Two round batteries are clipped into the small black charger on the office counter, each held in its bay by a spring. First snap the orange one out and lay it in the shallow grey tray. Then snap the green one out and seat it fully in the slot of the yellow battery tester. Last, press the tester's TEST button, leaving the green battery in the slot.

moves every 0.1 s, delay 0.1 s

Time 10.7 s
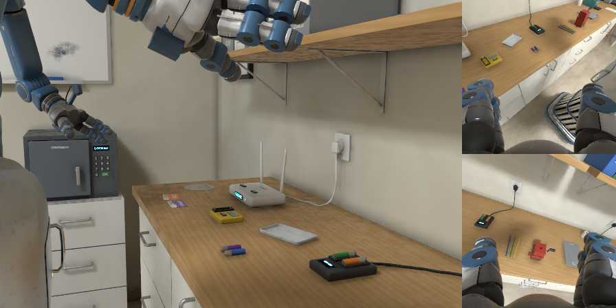C509 R503492372587541527540473413115t500428616i515570617m485570617e398418361 L402532539576555466467488407115t500572616i515429617m485429617e357436518

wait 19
L501501499
L505504497500502501500
L512510493500506503500
L519516489500510505500
L528521485500514506500e510513514
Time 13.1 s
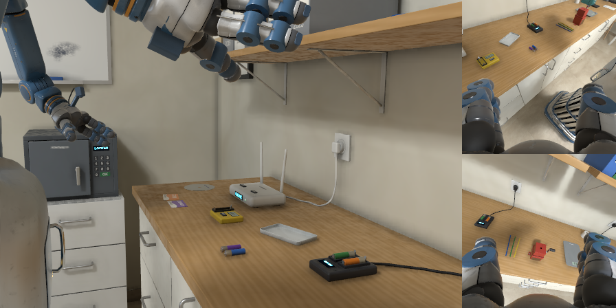C509 R503492372587541527540473413115t500428616i515570617m485570617e398418361 L405536537572557461461486409115t500572616i515429617m485429617e360438521

L536526480502517506500e513516518
L543529475505519506500e520519519
L553529471508520504500e526521519
L563528469511519501500e531525518
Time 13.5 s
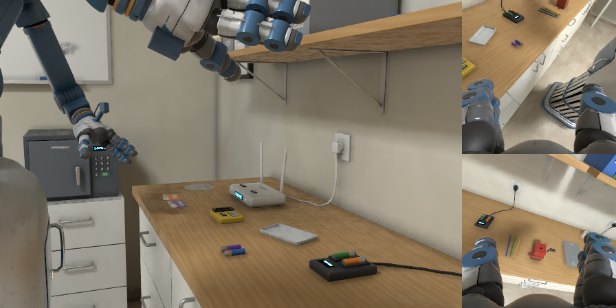C509 R503492373587541527540473413115t500428616i515570617m485570617e398418361 L423548527554565447440486422115t500572616i515429617m485429617e368447530

L571524469513516498500e534527516
L577520471514510494500e536529514
L582515474514503490500e537530511
L584511476512496488500e537532508
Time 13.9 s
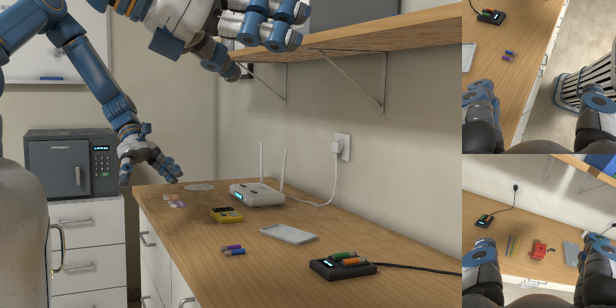C509 R503492373587541527540473413115t500428616i515570617m485570617e398418361 L455558515547573449424503435115t500572616i515429617m485429617e384460536

L584506476509491487500e537534505
L582500475507487486500
L579494473505484485500
L574489470502482485500
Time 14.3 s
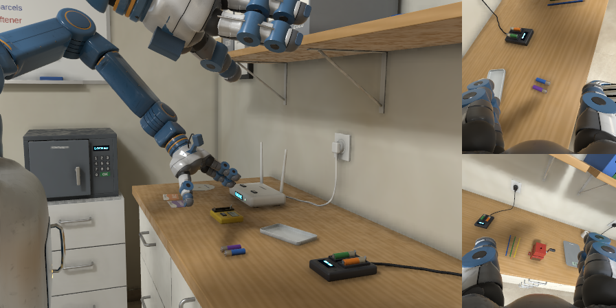C509 R503492373587541527540473413115t500428616i515570617m485570617e398418361 L492560504566567467437526427115t500572616i515429617m485429617e402475537

L567485469500481485500e536538490
L559483469498480486500e537535484
L551482469495479488500e535537481
L541484472494479490500e532538479
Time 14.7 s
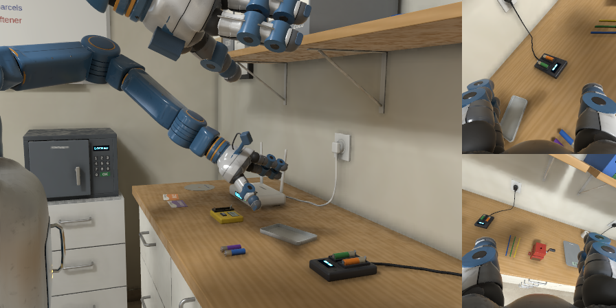C509 R503492373587541527540473413115t500428616i515570617m485570617e398418361 L521553490585551487466535413115t500572616i515429617m485429617e418491531

L531487475493479491500
L522490478493480493500e525530476
L515494481493481494500e521529476
L510497484493482496500e519524476
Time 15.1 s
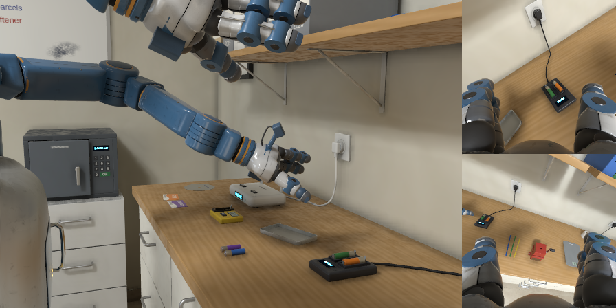C509 R503492372587541527540473413115t500428616i515570617m485570617e398418361 L534548479591540510498527404115t500572616i515429617m485429617e429505520

L506498486493484497500e516521477
L502501487494486498500e512519480
L499501490496488499500e509515483
L498502493497491500500e507512486
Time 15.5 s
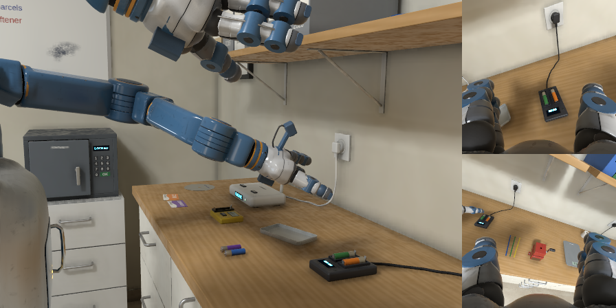C509 R503492372587541527540473413115t500428616i515570617m485570617e398418361 L537548473588538527522517404115t500572616i515429617m485429617e435513511

L498502495498494500500e504508491
L499501497499497500500
hold
hold
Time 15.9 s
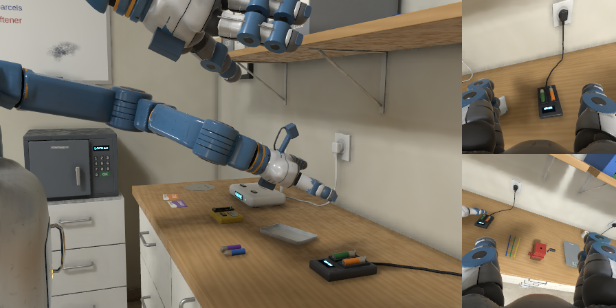C509 R503492372587541527540473413115t500428616i515570617m485570617e398418361 L536548472586539533529515406115t500572616i515429617m485429617e437515509

hold
R499503500e500503500 L499503500e500504500
R499509500e500509500 L499509500e500511500
R500516500e500516500 L500517500e500517499
R500522500e502520499 L500522500e500521499
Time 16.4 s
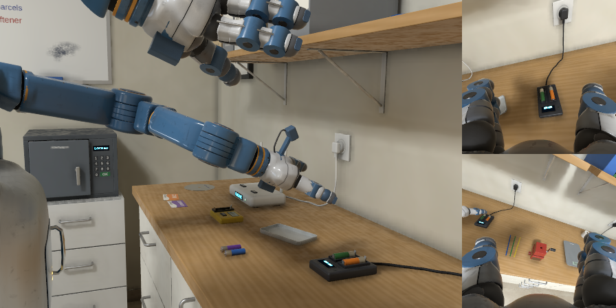C509 R503495372587541527540473413115t500428616i515570617m485570617e398422360 L536551471586539533529515406115t500572616i515429617m485429617e436519509

R500525500e504521499 L500525500e500522499
R500523500e503520500 L500522500e500521499
R500520500e500520500 L500519500e500520499
R499520500e500520500 L499520500e500520500
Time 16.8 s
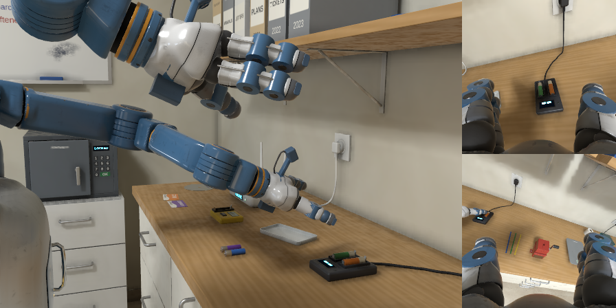C509 R503505373587541527540473413115t500428616i515570617m485570617e399431360 L536562471586539533529515405115t500572616i515429617m485429617e436528508

R499520499e500520500 L499520500e500520500
R500519499e499520500 L500518500e500520500
R500519500e500521500 L500519500e500520500
R500520500e500520500 L500520500e500520499
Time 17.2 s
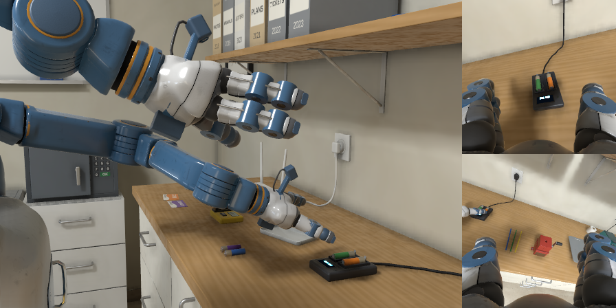C509 R503514372587541527540473413115t500428616i515570617m485570617e399440360 L536571471586539533529515405115t500572616i515429617m485429617e436537508

R499520500e500520500 L500520500e500520500
R500516500e497520501 L500516500e500518500
R500509500e494517502 L499510500e500514501
Le501505500
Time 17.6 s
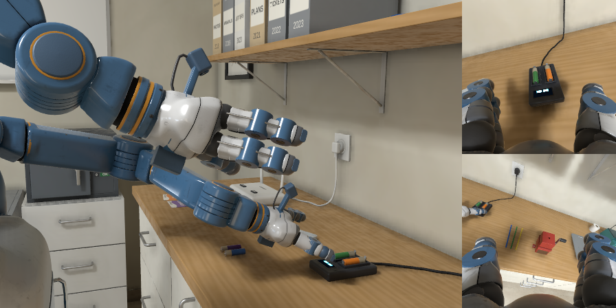C509 R503522372587541528540473413115t500428616i515570617m485570617e398448361 L536579472586539533529515406115t500572616i515429617m485429617e436545509

hold
hold
hold
hold
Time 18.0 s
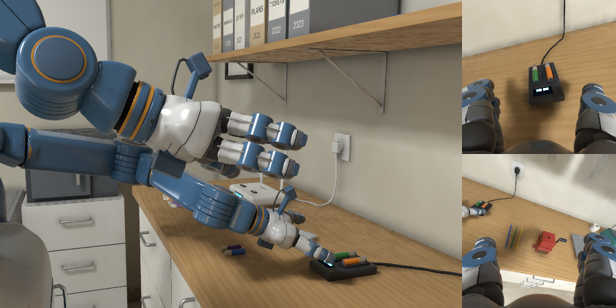C509 R503522372587541527540473413115t500428616i515570617m485570617e398448361 L536579471586539533529515406115t500572616i515429617m485429617e437545509

R502501505502498501500t500503500i500496500m500496500 L505509501499499499500t500497500i500505500m500505500
R506502510505496503500t500510500i500490500m500490500 L511517501t500490500i500510500m500510500
R511504515508493505500t500512500i500488500m500488500 L513521501t500488500i500512500m500512500
R512505519509491507500t500511499i500490499m500490499 L511520501t500489499i500511499m500511499
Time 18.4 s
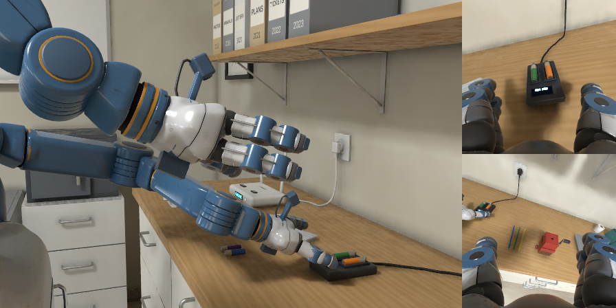C509 R505523375584542533545479413108t500434617i515564618m485564618e402449358 L539584472586539533530514406108t500566617i515436618m485436618e438548505

R512507521509491508500t500510499i500490499m500490499 L508516502t500490499i500510499m500510499
R511508521508492509500t500511500i500489500m500489500 L505512501t500489500i500511500m500511500
R511510520507492510500t500512499i500488499m500488499 L505510501t500488499i500512498m500512498
R510512519506492511500t500512497i500488497m500488497 L504509501t500496500i500502500m500502500
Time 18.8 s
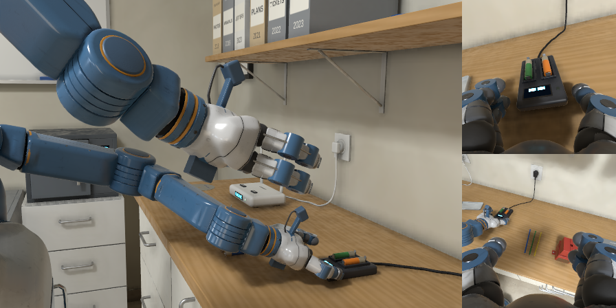C509 R510526385573548549558496418083t500446616i515552617m485552617e412451355 L543591473586539533530514406083t500554616i515448617m485448617e439551502

R510514519504493513500t500512494i500488494m500488494 L502506501t500492500i500507500m500507500
R510515518503493513500t500513493i500487493m500487493 Lt500487499i500510500m500511500
R510517517502494513500t500512494i500488494m500488494 L500500501t500483498i500513499m500515499
R509519516500495514500t500511497i500488497m500488497 Lt500486498
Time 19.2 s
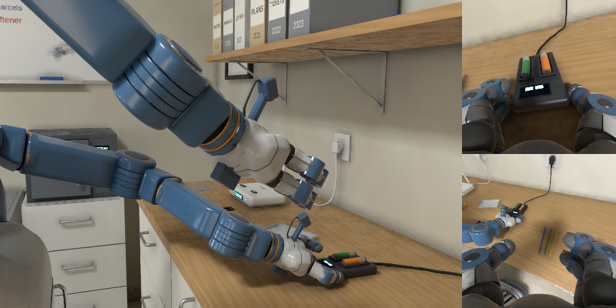C509 R515533393557557560566513426054t500461611i515537612m485537612e424455354 L544593473586539533530514406071t500548616i515457617m485451617e439552502

R509519515498496514500t500511498i500489498m500489498 Lt500486498i500508499m500517498
R510520514497497514500t500511499i500489499m500489499 Lt500488498i500504499m500517498
R511521513496498514500t500513500i500487500m500487500 Lt500489499i500501500m500515499
R511522512494498513500t500510500 Lt500490499i500499500m500514499
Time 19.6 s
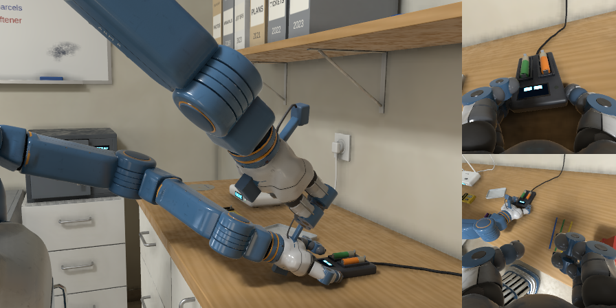C509 R519542399539569560566524429030t500473608i515526609m485526609e437460356 L544593473586539533530514406065t500546615i515465616m485450617e439552502

R511522511492499512500t500504498i500497499m500497499 Lt500491499i500498500
R513521511491500511500t500502499i500498499m500498499 L499500500
R514521510490501511500t500502499i500498499m500498499 L497500494t500492500
R515521510489503510500t500506497i500495498m500495498 L494500488500499500500i500498501
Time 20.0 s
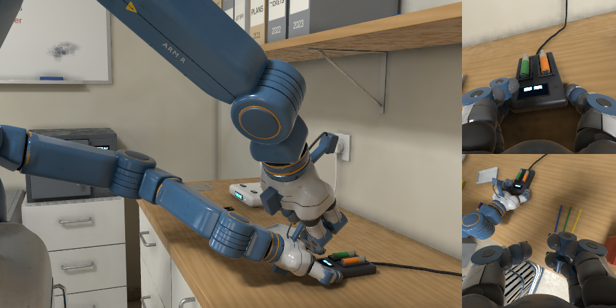C509 R525551404525582551562527427017t500480607i515519609m485519609e449465364 L544593473586539533530514406066t500546615i515464616m485450617e439552502

R515520510489503508500t500501500i500498500m500498500 L491500482e501506494
R516519510488503507500t500501500i500499500m500499500 L489500479i500499500
R517517511487504505500t500503499i500497499m500497499 L488500477t500491499m500515499
R518516513487505504500t500499501i500500501m500500501 L488500474499499500500t500490499i500501500
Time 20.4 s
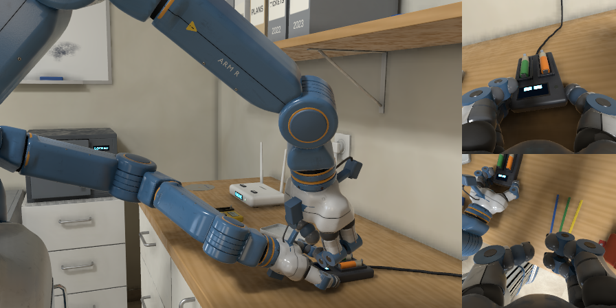C509 R532560409516592535556521420012t500482607i515517609m485517609e459472378 L540593465586539534531514406067t500546616i515463616m485450617e440553499

R519515514487505503500t500502499i500498499m500498499 L488500474i500501500
R519514516486505502500t500499502i500500501m500500501 L487500474500499500500
R518513519486506501500t500501500i500499500m500499500 L487500474
R516512522487506500500t500502499i500498499m500498499 L487500475500499500500
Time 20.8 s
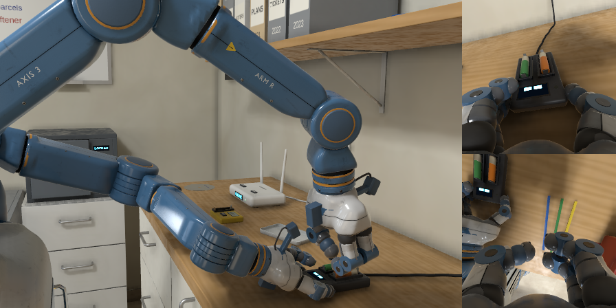C509 R540567416514598514549505413010t500483607i515516609m485516609e465481395 L535593454585539535532514406067t500546616i515463616m485450617e442554493

R514512525488506500500t500500501i500500501m500500501 L488500477
R511513528489506501500 L489500478
R505513533491505502500 L490500481e506494488
R500512534493504503500 L492500485499499500500e505492490
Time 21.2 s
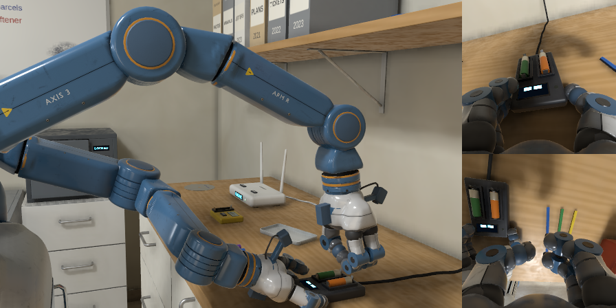C509 R546572428513599495541490409009t500484608i515515609m485515609e469495411 L530593444585539536533514407067t500546616i515464616m485450617e444554488

R495511529495503504500 L496500492
R492509524498502504500 L498500497500500500500
R493507517500501504500
R495504511500500503500
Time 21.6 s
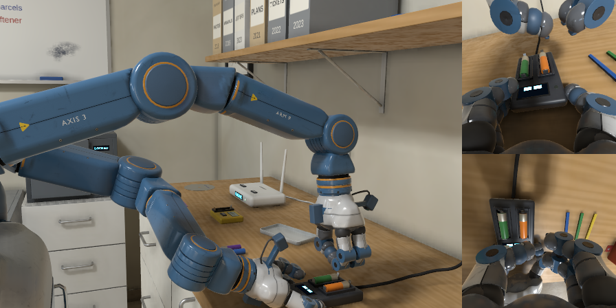C509 R543577440507599489538487408010t500483608i515515610m485515610e470506418 L528593441585539536534514407067t500546616i515464616m485450617e445553486

R497502504
hold
R499499500
hold
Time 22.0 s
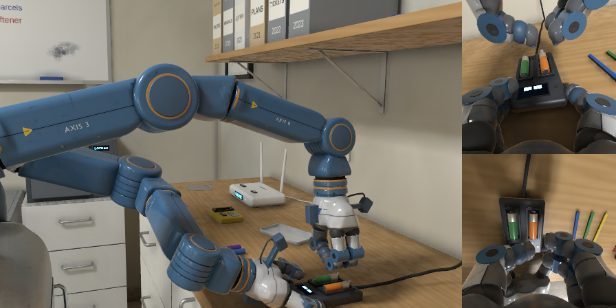C509 R542578442505599488538487408010t500483608i515515610m485515610e470507419 L528593441585539536534514407067t500546616i515464616m485450617e445553486

hold
hold
R504511503
R508521507
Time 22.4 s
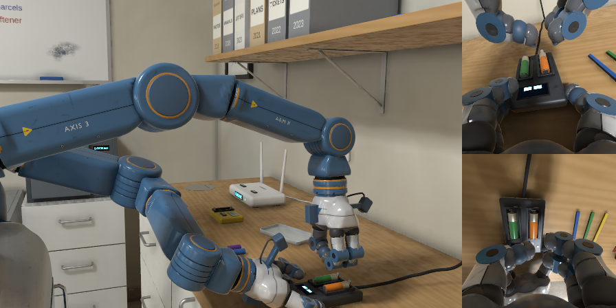C509 R543579442505599489538488408010t500483608i515515610m485515610e471509419 L528593441585539536534514407067t500546616i515464616m485450617e445553486

R507523506
R504517503501500499500
R501513501
R500510500
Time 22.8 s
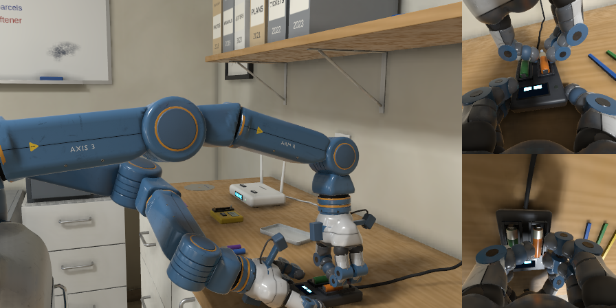C509 R545588444505599489538488408010t500483608i515515610m485515610e473519419 L528593441585539536534514407067t500546616i515464616m485450617e445553486

R500507500
hold
hold
Rt500502501i500497500m500497500
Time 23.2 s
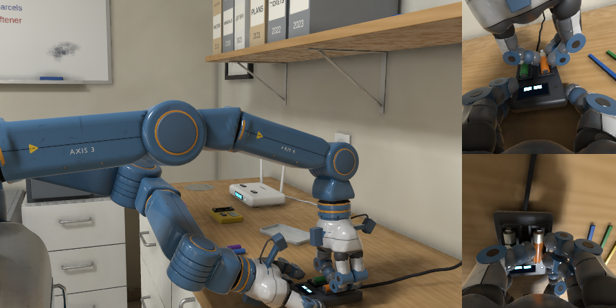C509 R545589444506599490538488408009t500485607i515515610m485515610e473520419 L528593441585539536534514407067t500546616i515464616m485450617e445553486

Rt500504501i500494503m500494503
Rt500504501i500493502m500493502
Rt500498500i500493500m500493500
Rt500501498i500497496m500497496
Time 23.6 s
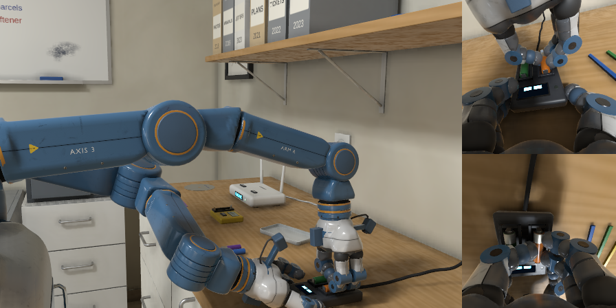C509 R545589444506599490538488408002t500487608i515511613m485512613e473520419 L528593441585539536534514407067t500546616i515464616m485450617e445553486

Rt500502498
Ri500499497m500499497
hold
R499503500
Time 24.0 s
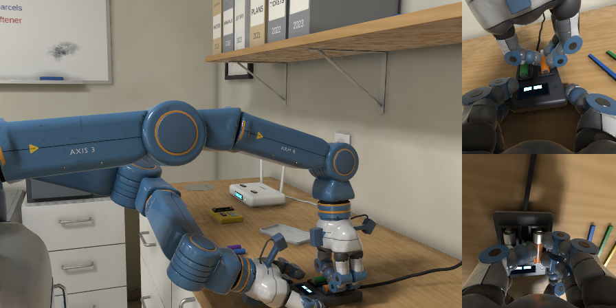C509 R545589444506599490538488408004t500487607i515513611m485513611e473520419 L528593441585539536534514407067t500546616i515464616m485450617e445553486

hold
R499504500
hold
hold
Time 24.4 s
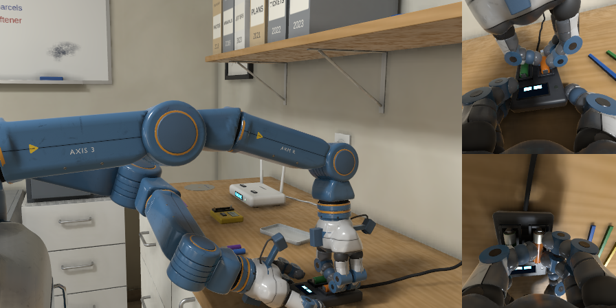C509 R545589444506599490538488408004t500487607i515513611m485513611e473520419 L528593441585539536534514407067t500546616i515464616m485450617e445553486

R499502500t500503499i500496497m500496497
R499501500
R499500500
R499499500
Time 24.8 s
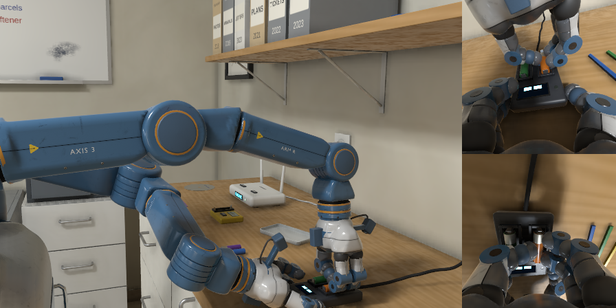C509 R545589444506599490538488408003t500487608i515513611m485513611e473520419 L528593441585539536534514407067t500546616i515464616m485450617e445553486

R499498500
R499497500t500503497i500495496m500495496
R499496500t500504497i500494497m500494497
R500495500
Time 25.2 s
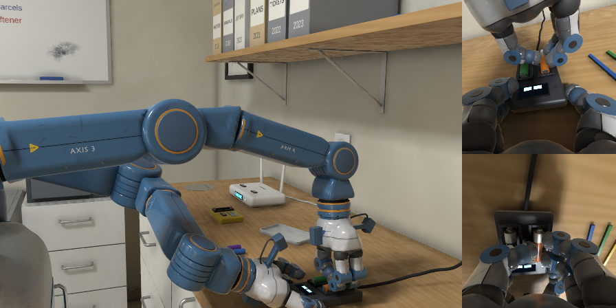C509 R545588444506599489538488408003t500487608i516512611m485513611e473519419 L528593441585539536534514407067t500546616i515464616m485450617e445553486

R500494500t500506496i500493497m500494497
R500493499
R499492499m500496498
R499491500
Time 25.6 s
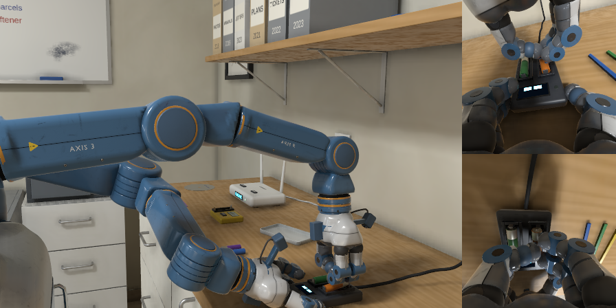C509 R545585444505599489538488408000t500492605i516507609m485507608e472517419 L528593441585539537534514407067t500546616i515464616m485450617e445553486

R500494500i500498499m500497500
Rt500501499i500498500
Rt500502499i500497500m500497500
Ri500497499m500497499
R500499500
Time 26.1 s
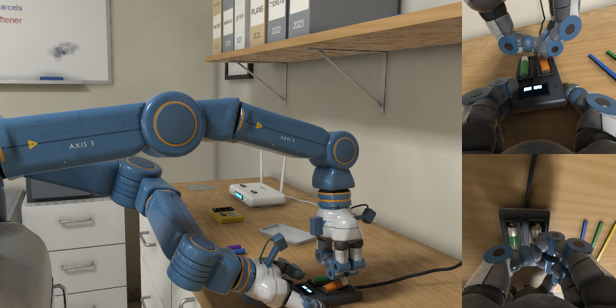C509 R545584444506599489538488408000t500492605i516505609m485505609e472517419 L528593441585539536534514407067t500546616i515464616m485450617e445553486

R501499501501499496500t500499499i500501499m500501499
R501500501503497493500t500494502i500508500m500508500
R500499501t500490503i500512503m500510502
R500500500501499498500i500511501m500511501
